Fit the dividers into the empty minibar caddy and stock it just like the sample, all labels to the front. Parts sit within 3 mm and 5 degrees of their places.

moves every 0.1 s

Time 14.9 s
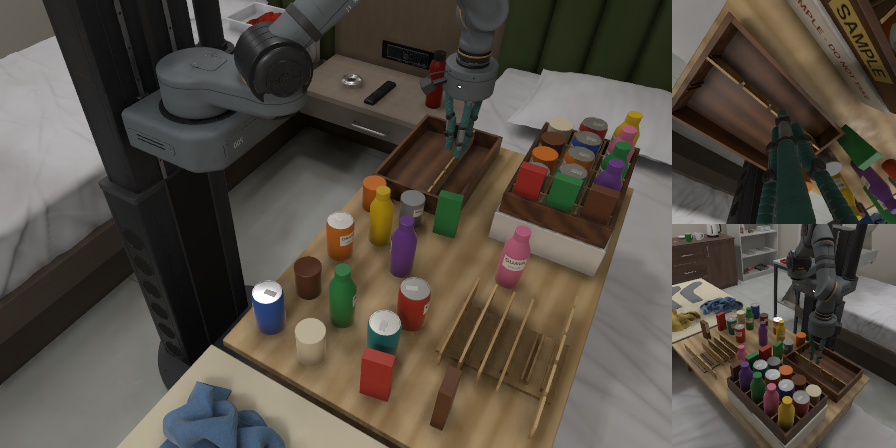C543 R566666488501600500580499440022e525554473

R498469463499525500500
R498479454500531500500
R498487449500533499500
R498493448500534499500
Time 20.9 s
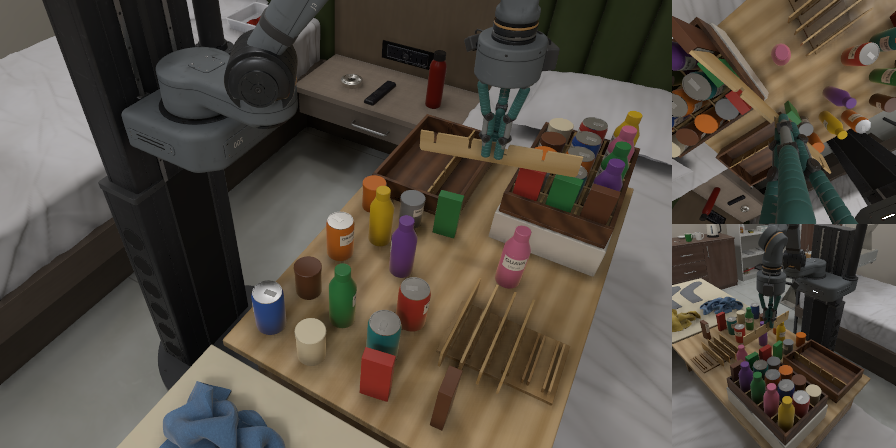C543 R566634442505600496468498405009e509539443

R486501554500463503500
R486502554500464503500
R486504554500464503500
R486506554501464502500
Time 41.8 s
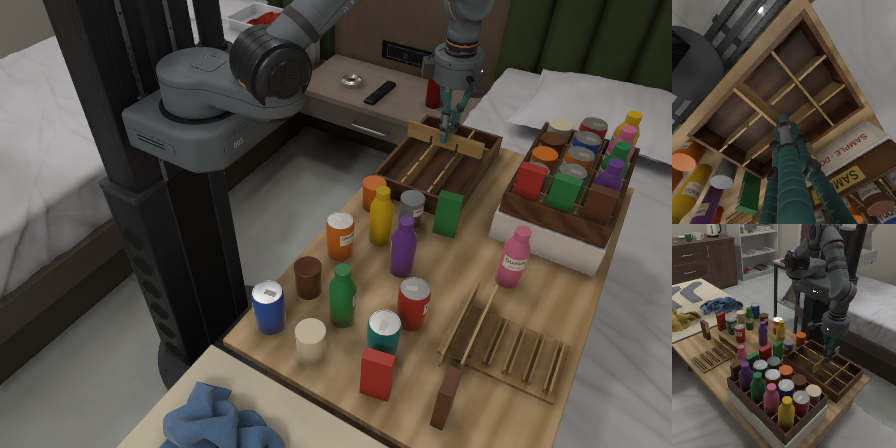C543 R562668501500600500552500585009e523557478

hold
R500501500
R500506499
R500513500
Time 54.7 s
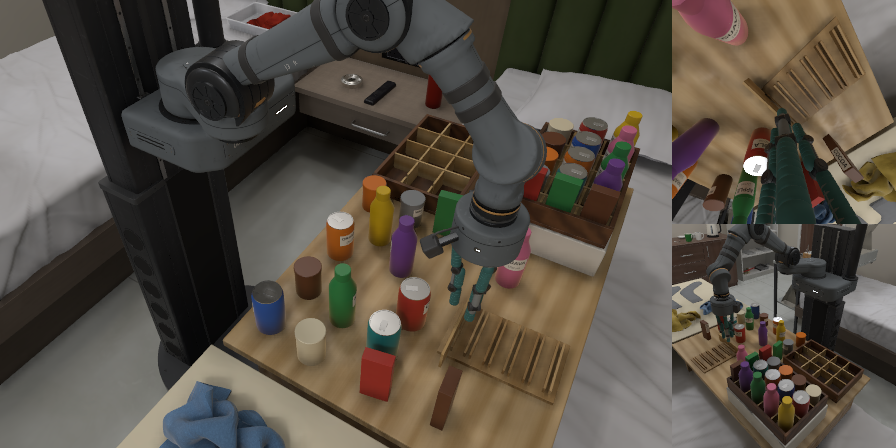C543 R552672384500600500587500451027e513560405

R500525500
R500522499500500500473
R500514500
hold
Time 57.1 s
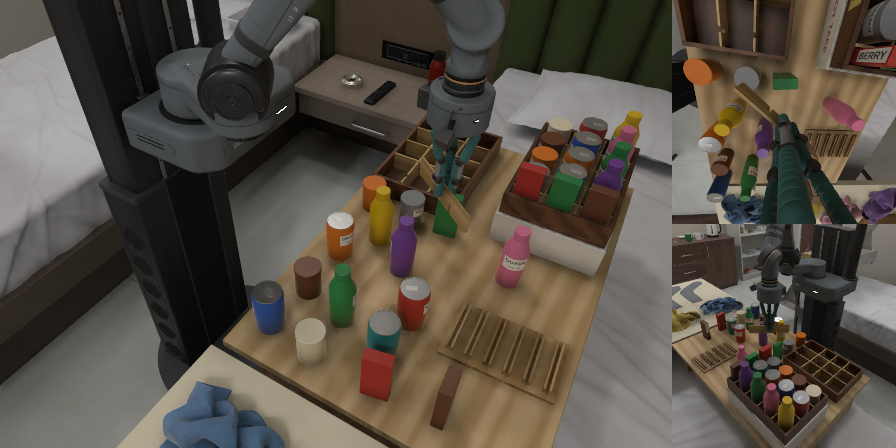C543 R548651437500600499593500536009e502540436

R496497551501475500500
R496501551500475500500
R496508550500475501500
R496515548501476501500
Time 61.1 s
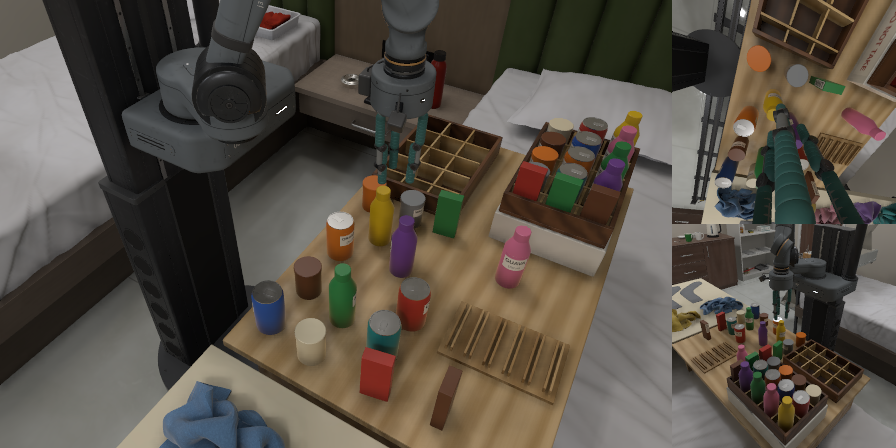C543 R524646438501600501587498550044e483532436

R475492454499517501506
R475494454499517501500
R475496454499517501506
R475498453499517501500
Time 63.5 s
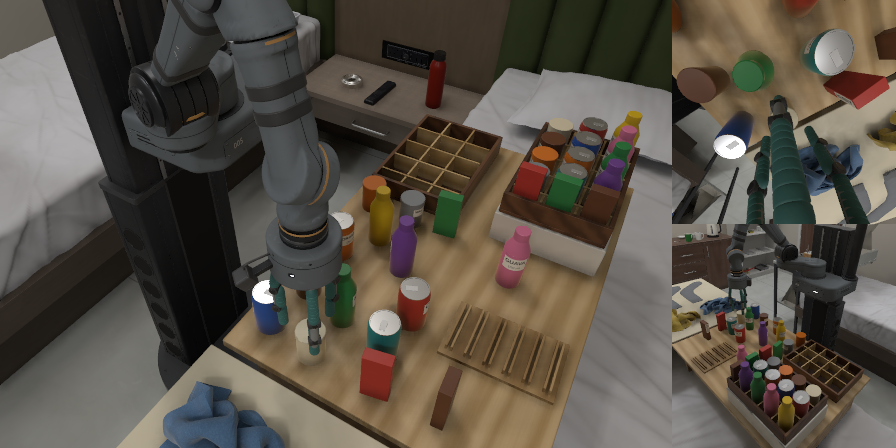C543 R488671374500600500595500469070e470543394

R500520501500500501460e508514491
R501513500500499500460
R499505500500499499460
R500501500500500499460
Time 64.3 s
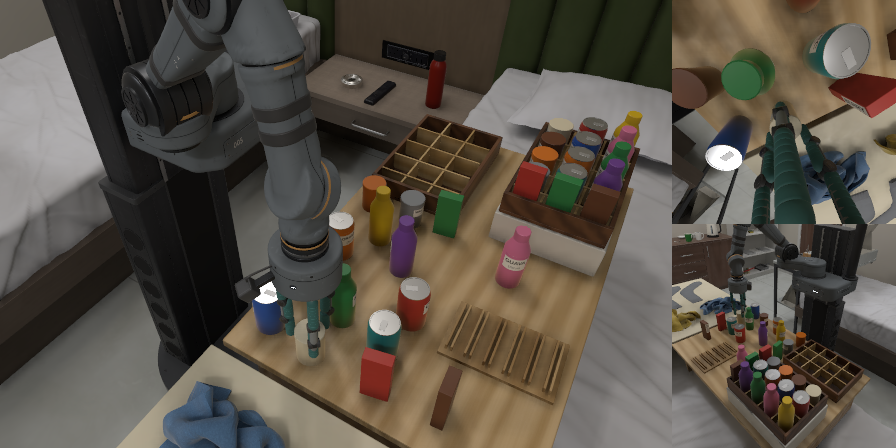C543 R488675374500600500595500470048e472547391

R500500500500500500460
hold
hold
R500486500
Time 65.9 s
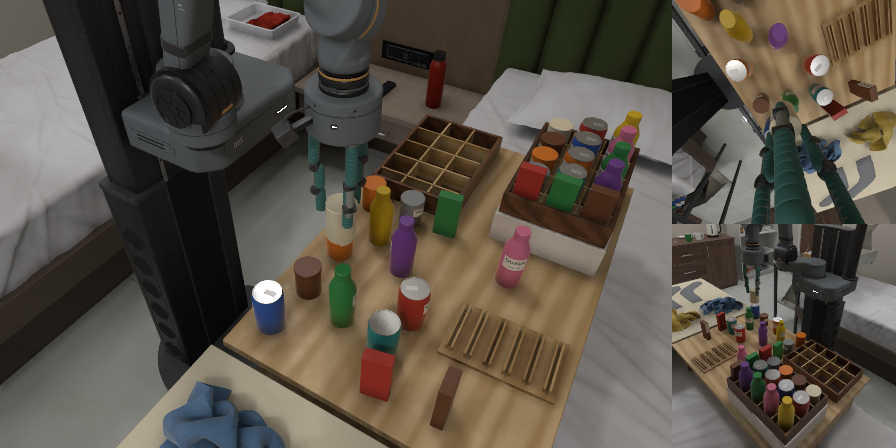C543 R502632403499600499597500476048e456528424

R522504550501497500500
R522504549501497500500
R522505549501497499500
R522505549501497499500
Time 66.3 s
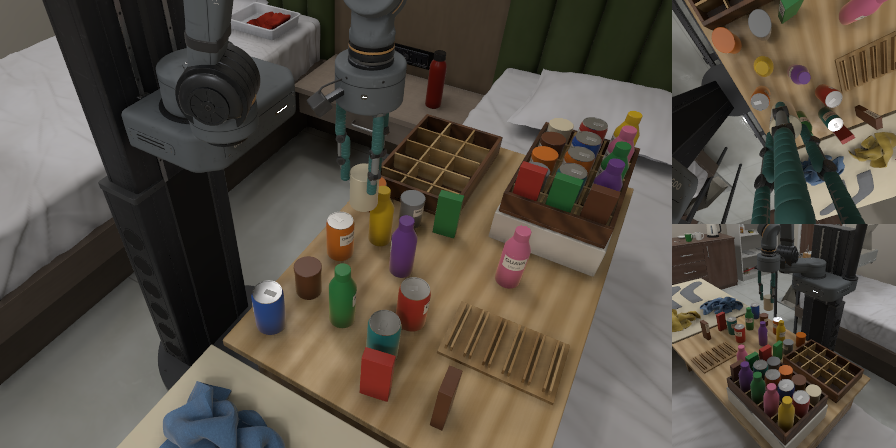C543 R511634422500600499598500479048e462528430

R522504549501497500500
R523504549501497500500
R523504549501497500500
R522504549501496499500
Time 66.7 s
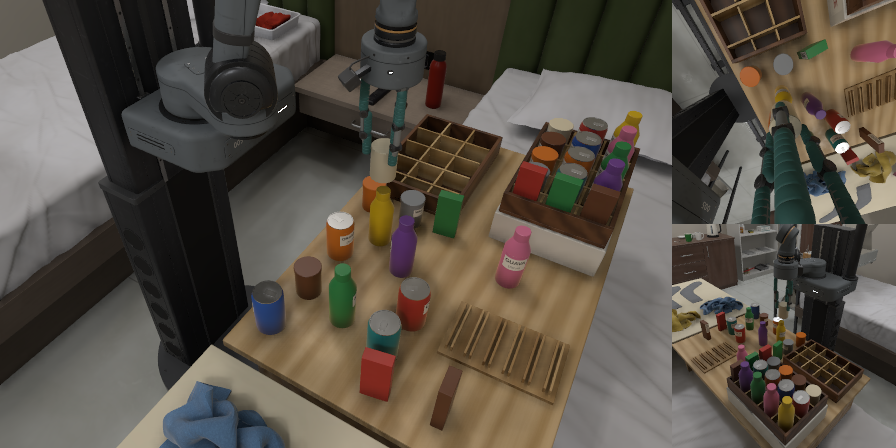C543 R522636446499600499599501484048e474528437

R522504549501496499500
R522504549501497499500
R522505549501497500500
R522505549501497500500
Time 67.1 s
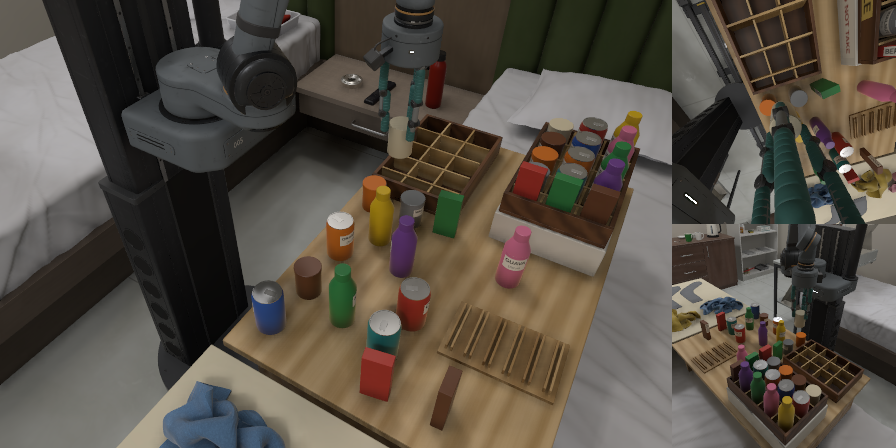C543 R531638465500600499599500489048e487530448

R522504549501497499500
R522504549501497499500
R522504548500497499500
R523504548500497499500
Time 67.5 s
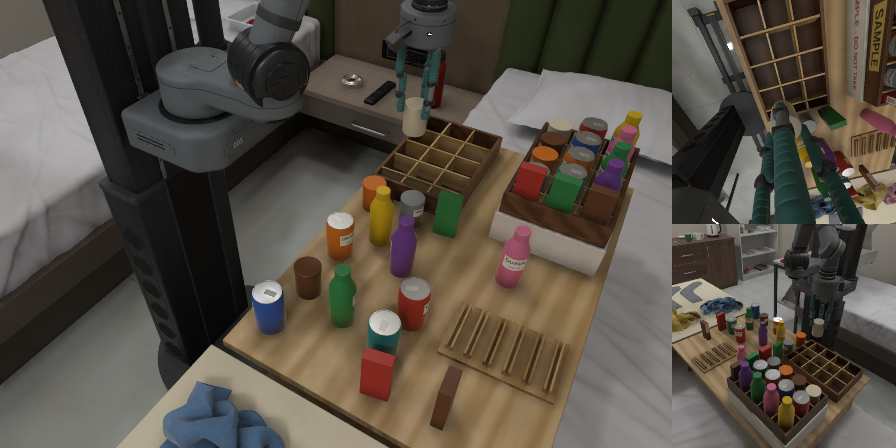C543 R542641489499600499600500494048e499534463

R523504549501497499500
R522505549501497499500
R522506548501497499500
R522509548501497499500
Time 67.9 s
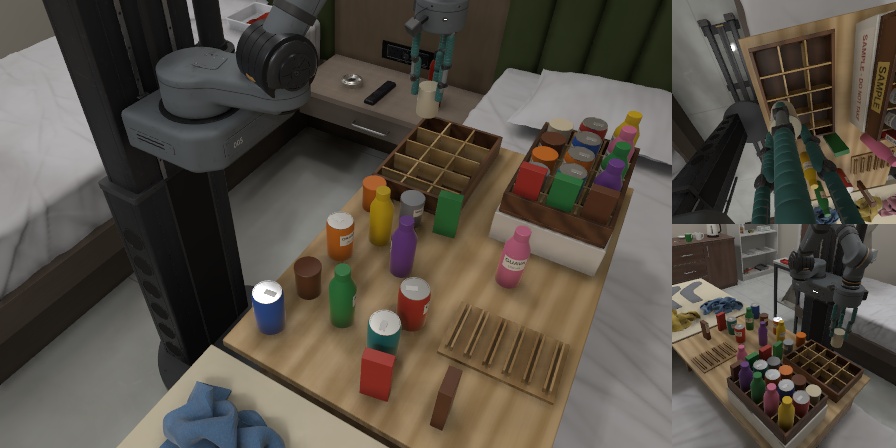C543 R552643510499600499600501498048e509540478

R521515546500497499500
R519524541500497499500
R517532535501497498500
R511533521
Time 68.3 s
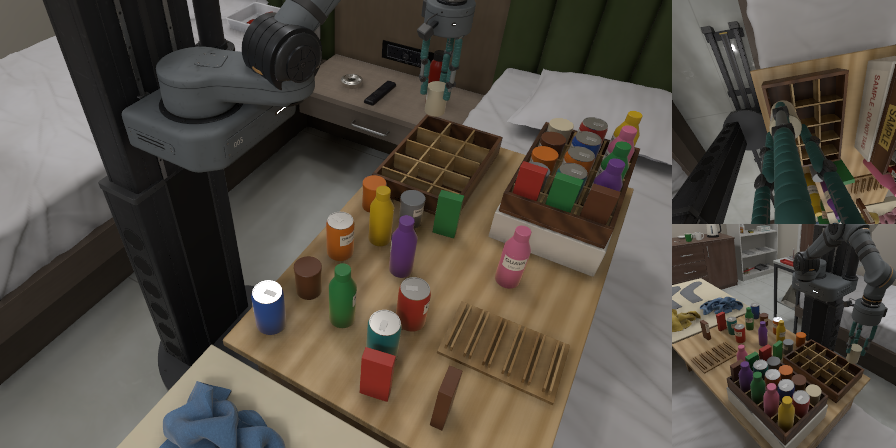C543 R559653526499600498600501502048e519552494

R505528509
R502516502
hold
hold
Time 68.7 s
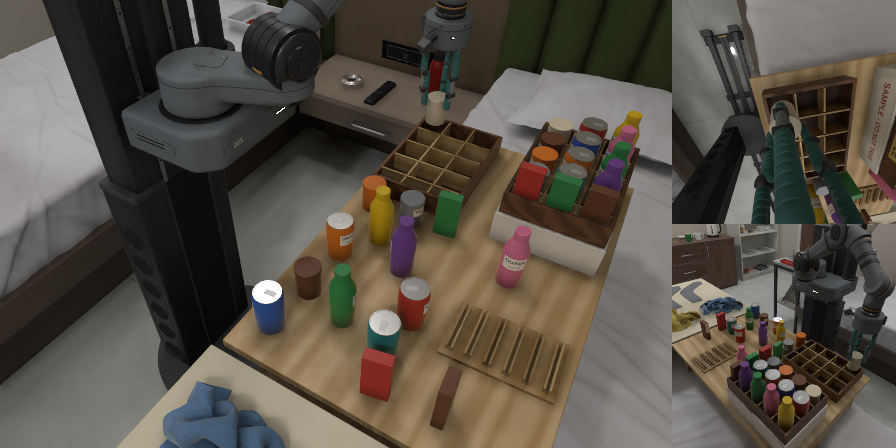C543 R561661528501600499600499502048e521556497

hold
R501507500500500501500
R501514500500500502500
R501518500
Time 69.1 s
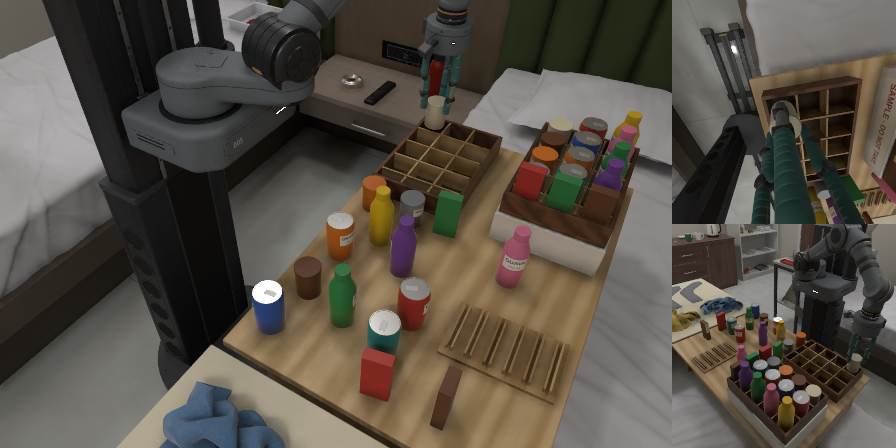C543 R561664528499600499600501502048e523558498

R501520500
R500521500
R500519500
R500513500
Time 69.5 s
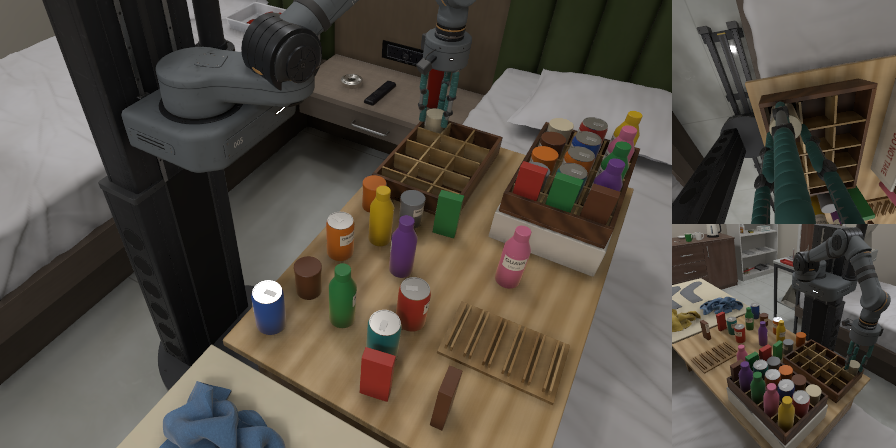C543 R561673528499600499600501502048e525563499

R500506500
hold
R500502500500500500510
hold
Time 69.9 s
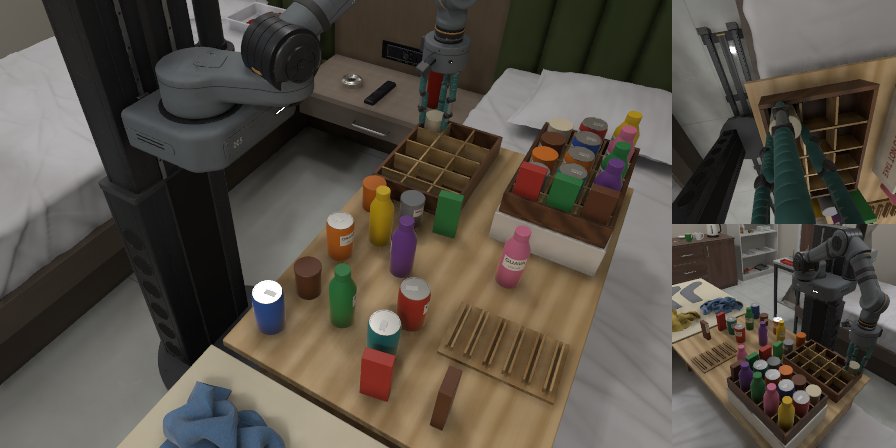C543 R561674528499600500600501502050e525564500

hold
hold
hold
hold
R500487500
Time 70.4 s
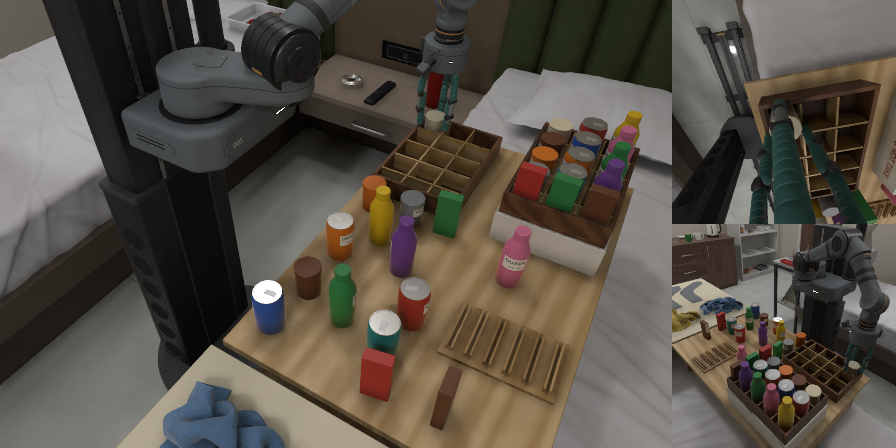C543 R561674528499600500600501502058e525564500

R498475498500501500500
R491470486500506500500
R484473473499512500503
R478479462499518500500e481476468
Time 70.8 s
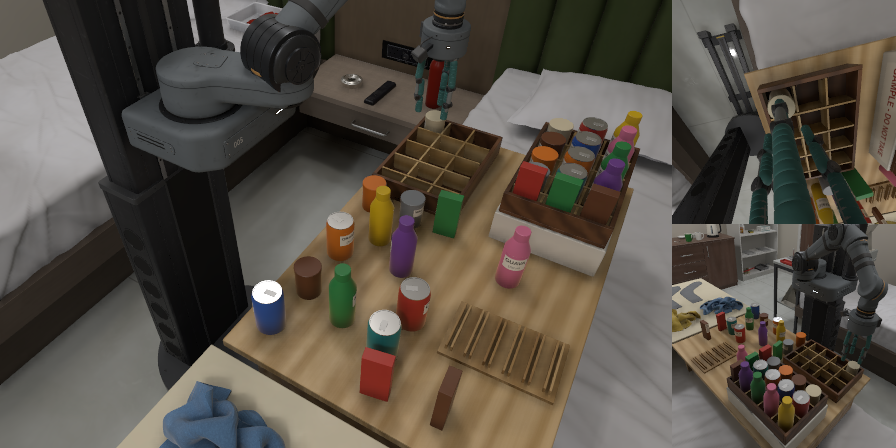C543 R557663523500600500600500493058e520554493

R474485457500521501500
R473490454500521501500
R472492454499521501500
R472493455499522501500
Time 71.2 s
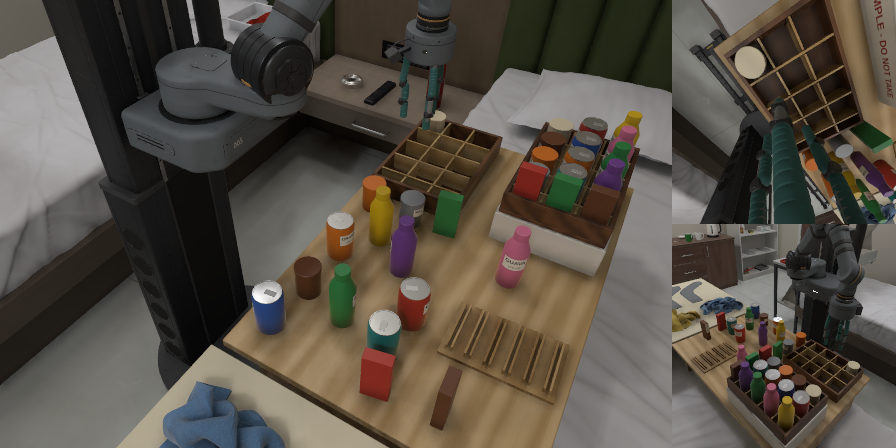C543 R546657504500600500593500463061e510544477

R473493455500522501500
R473494454500522501503
R472494454499522501500
R472493454499521501500
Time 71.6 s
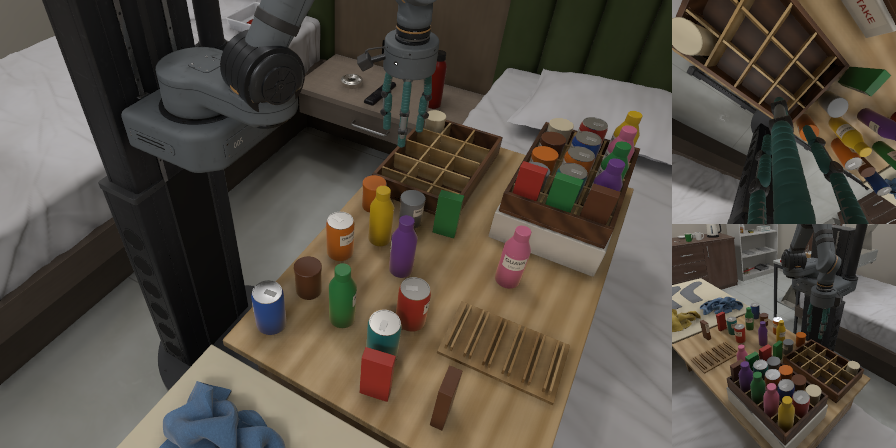C543 R533654484500600500575500434064e500537463

R472493455499521501500
R473493455499521501500
R473493454499522501500
R473494454500522501500e469495466
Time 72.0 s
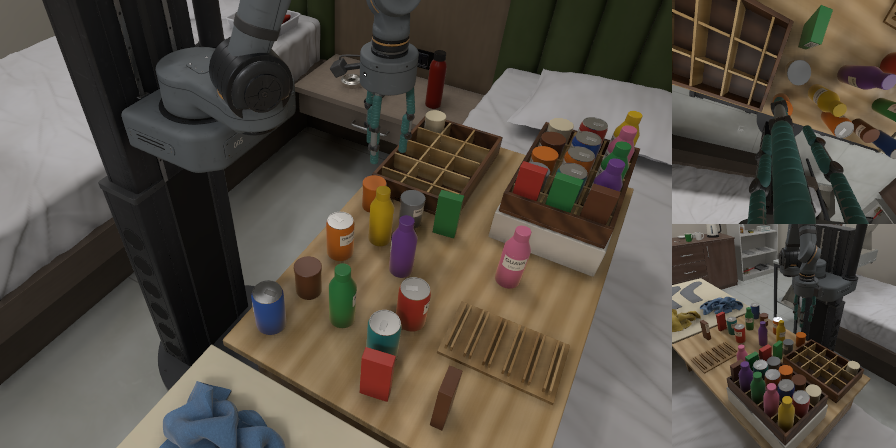C543 R521651464500600500550500413064e487531449

R473494455500521501503e467498466
R472493454499521501500e465498469
R473492455499522501504e464499472
R473493456500522501500e462499474
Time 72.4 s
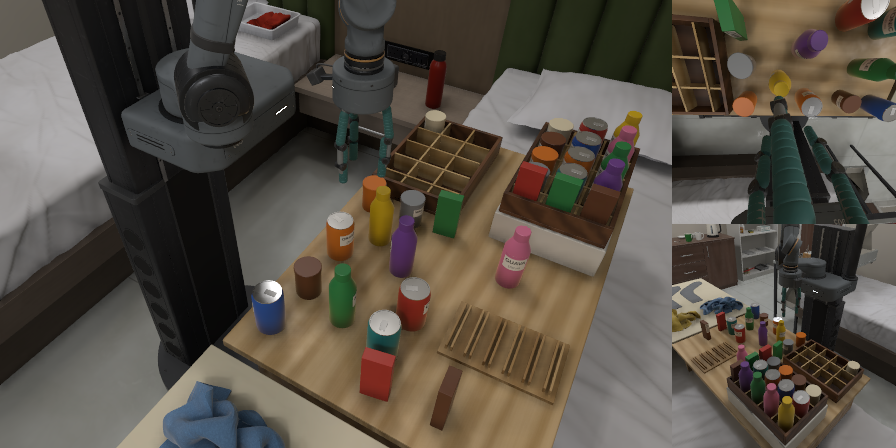C543 R509648444500600500519500402068e471530435

R473494455500521500500e463499478
R472495454500521500500e466498481
R473497454499521501500e470499484
R473505455499521501500e480502486
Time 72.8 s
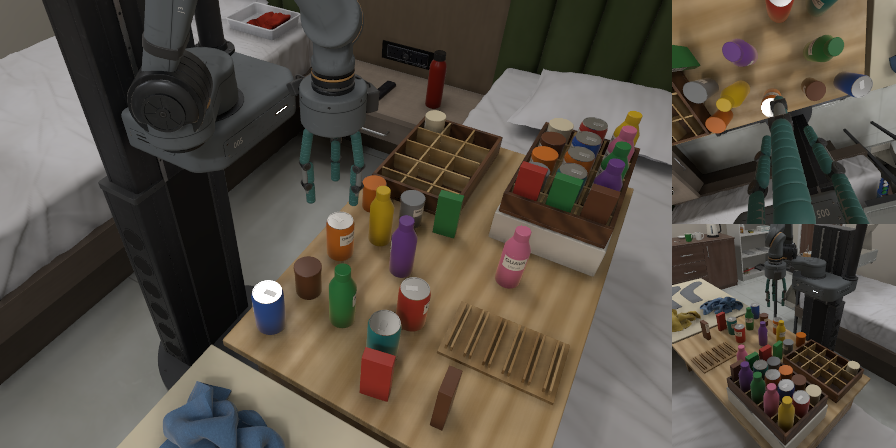C543 R496646425500600500487500401068e455530426

R475514458499520500500e488505486
R479527465499517500500e502510485
R485537473499512500500e516515483
R492537485499507500500
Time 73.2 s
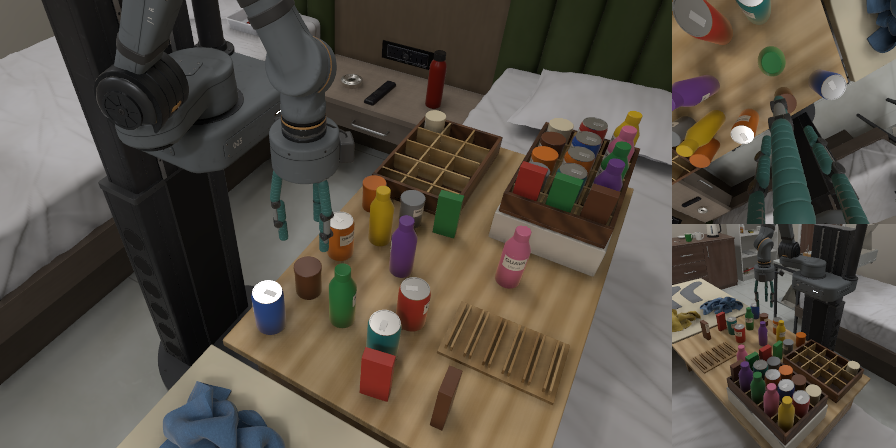C543 R487657409500600501462501407068e456534419

R497530494
R500517499
R500506500499500500500
hold
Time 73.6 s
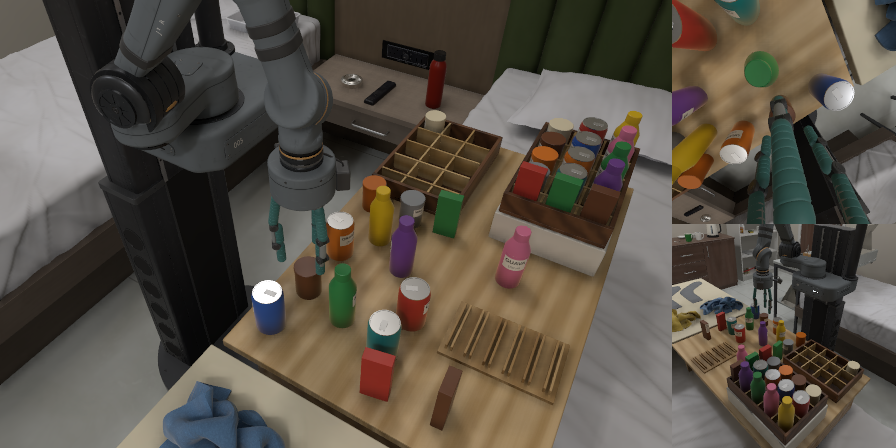C543 R486665408500600500460500408068e462538417

hold
hold
hold
R501500500
hold
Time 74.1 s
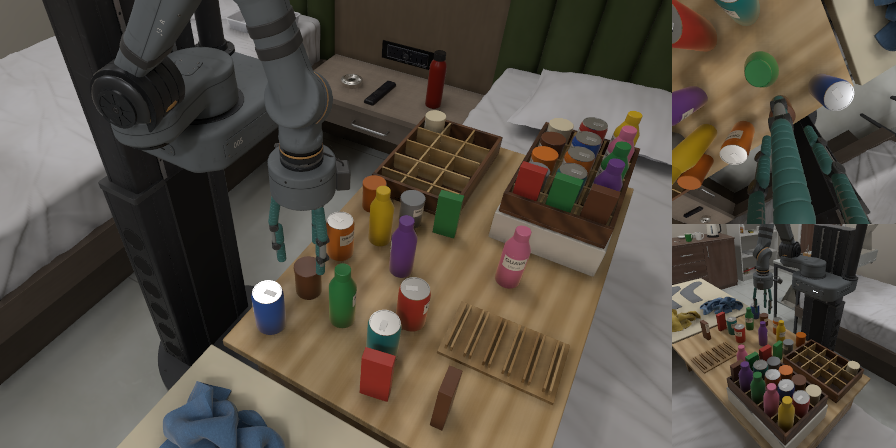C543 R486665408500600500460500408068e462538417

R501500500
hold
hold
R500510501
R500520502
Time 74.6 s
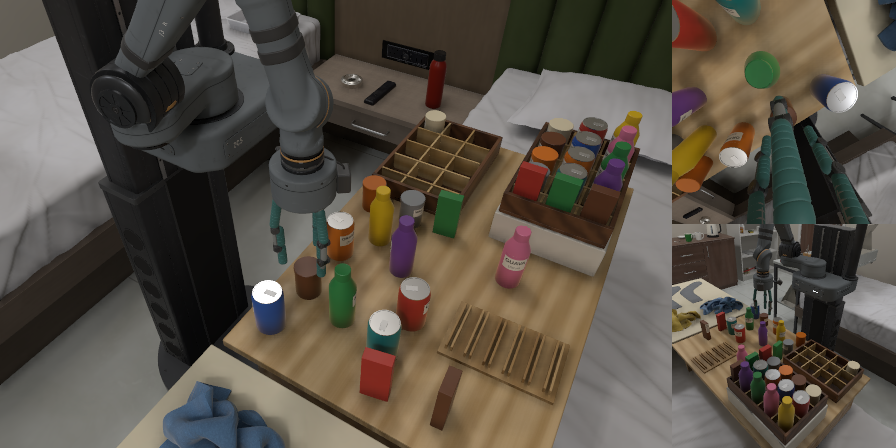C543 R486668408500600500460500408068e464539416

R500523501
R501520500500499499460
R500513500500499499460
R499505500500500500460
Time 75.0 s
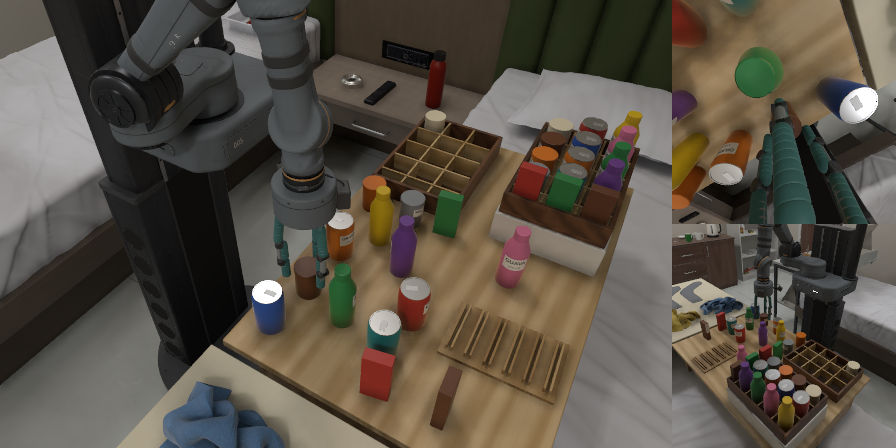C543 R486676408500600500461500408056e470545414

R500501500500501500460
R500500500500500500460
R500500500500500500490
R500500500500500500490
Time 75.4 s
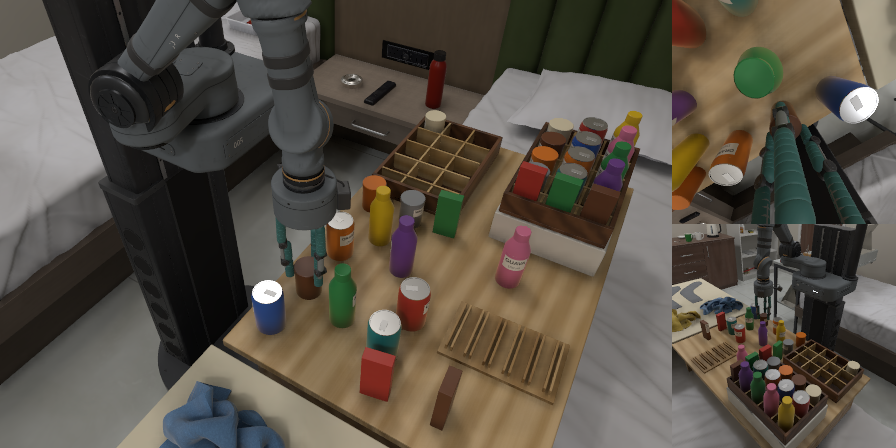C543 R486676408500600500460500408048e470545414

R500500500500500500490
hold
hold
R500487500e482494507
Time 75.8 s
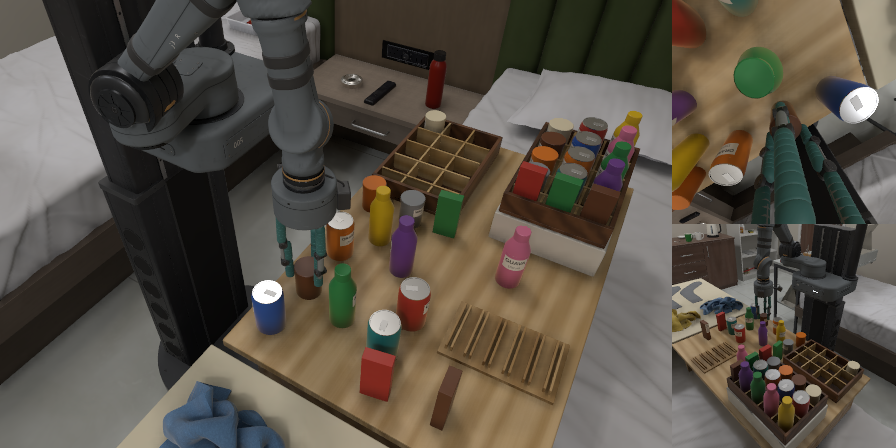C543 R486675408499600500460500408047e470545414

R501471501
R501458504500499500500
R504452506500498500500
R508450511500496501500
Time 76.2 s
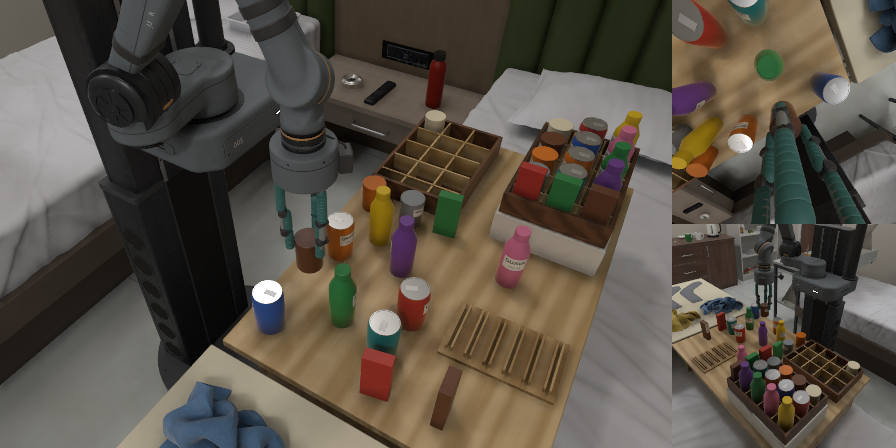C543 R488656410500600499462499407047e456535420

R511453519501493501500
R517461529501490501500
R522470536500487501500
R526480541500485501500
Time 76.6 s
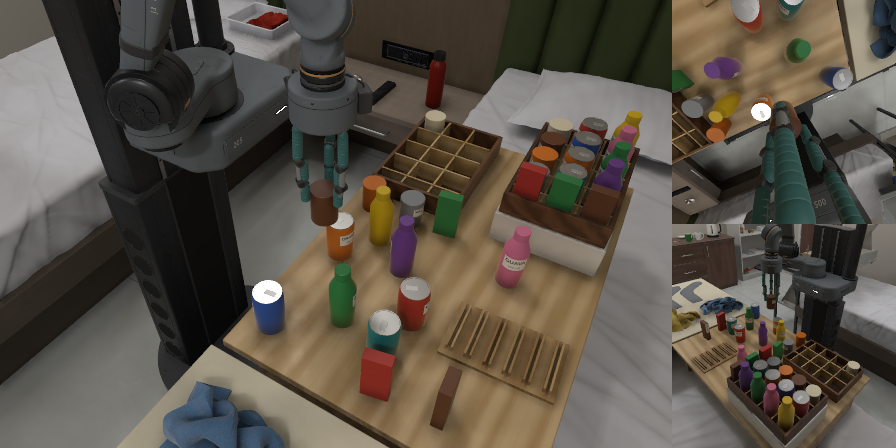C543 R495640423500600499478499403047e449530426

R528489545501484500500
R528497547501484500500
R528501547501483500500
R528504547501483500500
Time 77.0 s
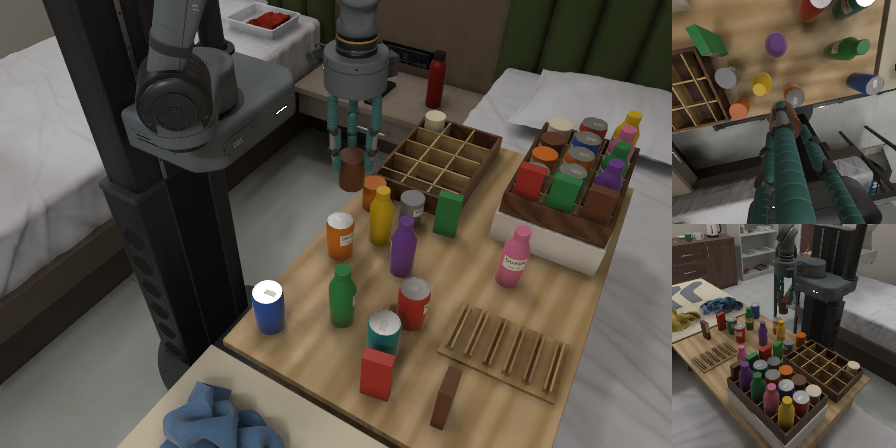C543 R508639443499600499502499400047e460530431

R527506546501483500500
R527508546501484499500
R527509546501484499500e530513524
R527510545501484499500
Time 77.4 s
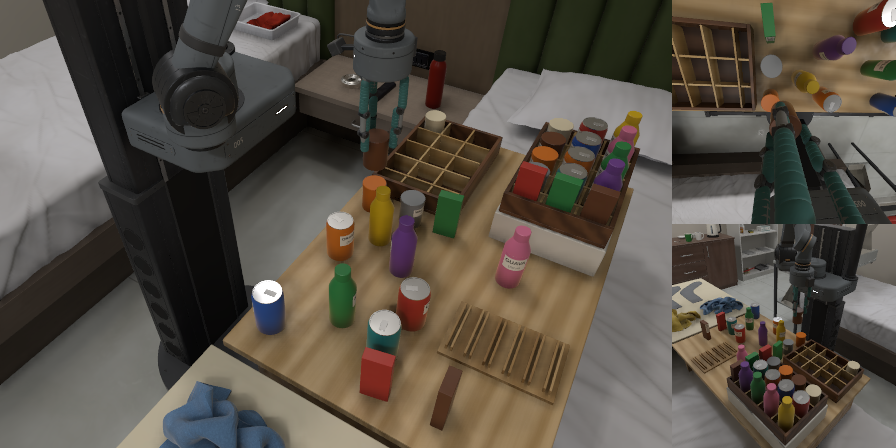C543 R519642460499600499524499403047e475534441

R527511545501483499500
R528512545501483499500
R528513544501484499500
R527514544501484499500
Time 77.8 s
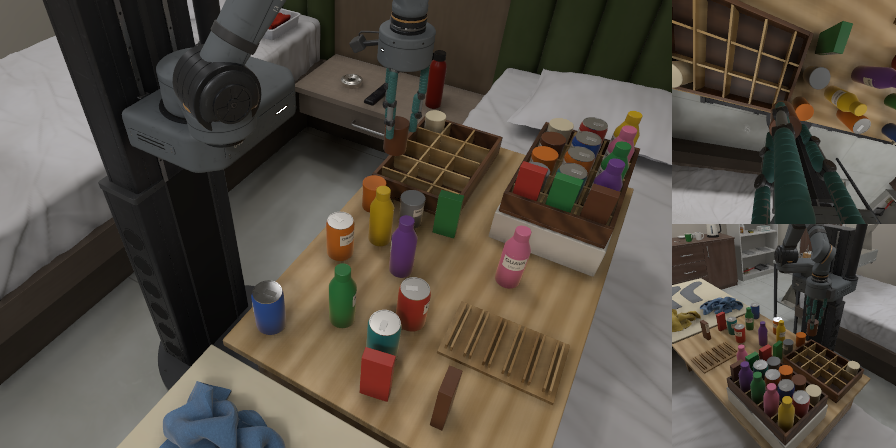C543 R532648482499600499550500413047e490541454

R526513544501484499500
R527513544501484499500
R527514544501484499500
R527515544500484499500
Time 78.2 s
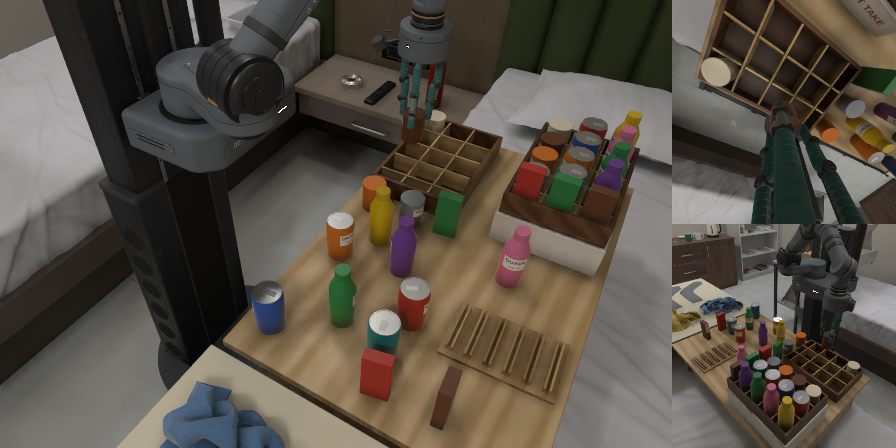C543 R544654501499600499569500428047e503550468

R526515542500485499500
R522514535501488498500
R516512525501491498500
R508507512501495499500
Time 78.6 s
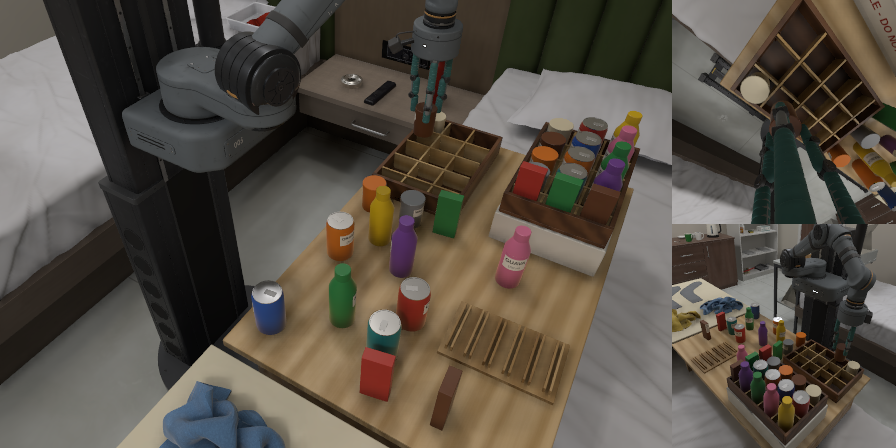C543 R552660514499600499580500440047e513558481

hold
hold
hold
hold
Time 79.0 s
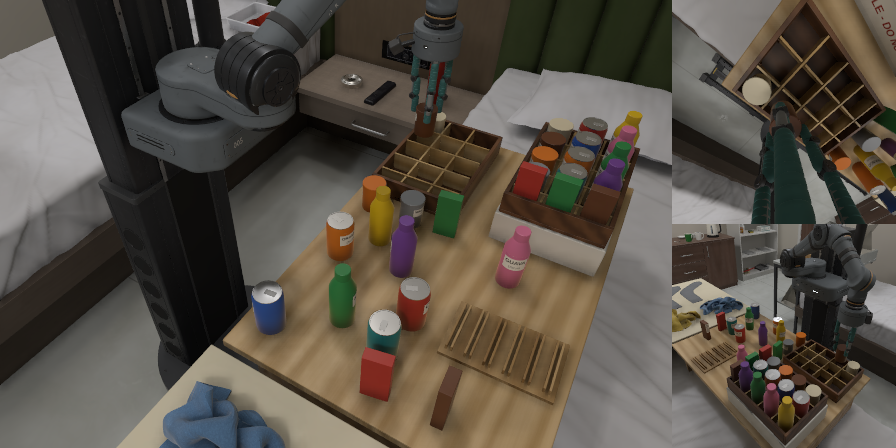C543 R552660515500600500581500441047e513559481

hold
R501507500
R502514500500499500500
R501519500
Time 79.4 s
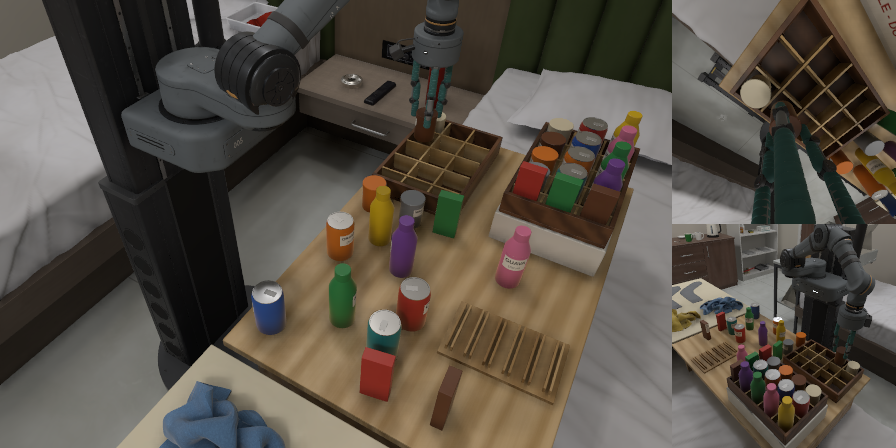C543 R553663515500600499581500441047e514560482

R501520500e502513501
R500521500e502514501
R500519500e502513501
R500513501e501508501
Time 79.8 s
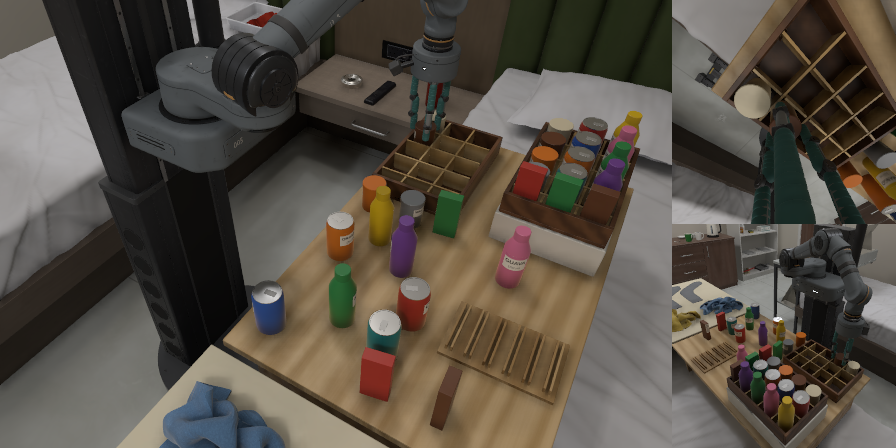C543 R553673515500600499581500442047e516566483

R500506500e500502500
R500501500
R500501500500500500510
hold
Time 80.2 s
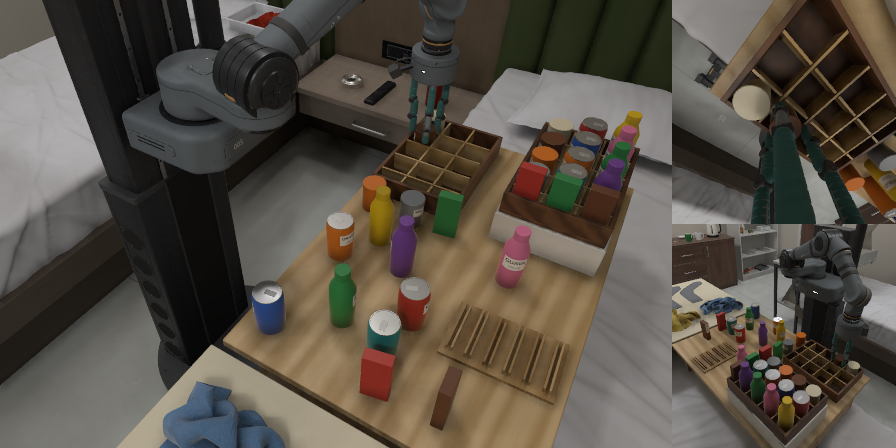C543 R553674515500600500581500442052e516567483

hold
hold
R500500500
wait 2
R500488500
